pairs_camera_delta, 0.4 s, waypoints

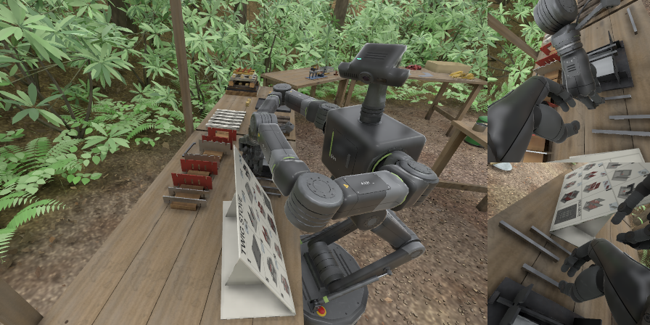R 64 33 990, -4 85 52, -17 51 -84, 13, tips 15 33 125, 23 61 125, 6 60 126, -10 40 63, -22 40 57. L 37 -14 874, -4 82 57, 29 55 -78, 24, tips 15 -28 124, 24 -66 125, 6 -66 125, -10 -41 66, -21 -39 59. Base. Camera 644, 4 -83 -56

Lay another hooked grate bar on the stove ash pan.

R: position x=-1 y=+5 z=+4 rotation rx=-0.1 ry=-0.1 rz=+0.2 grip=+4 thumb thumb_x=+0 thumb_y=-2 thumb_z=+0 index index_x=+1 index_y=+2 index_z=+0 middle middle_x=+0 middle_y=+2 middle_z=+0 ring ring_x=+0 ring_y=+0 ring_z=+2 little little_x=+0 little_y=-1 little_z=+2 | L: position x=+10 y=-2 z=-1 rotation rx=-0.2 ry=+1.9 rz=+1.2 grip=-1 thumb thumb_x=+0 thumb_y=+0 thumb_z=+0 index index_x=+0 index_y=+0 index_z=+0 middle middle_x=+0 middle_y=+0 middle_z=+0 ring ring_x=+0 ring_y=+0 ring_z=+0 little little_x=+0 little_y=+0 little_z=+0 | base forward=+0 left=+0 turn_left=+0.0
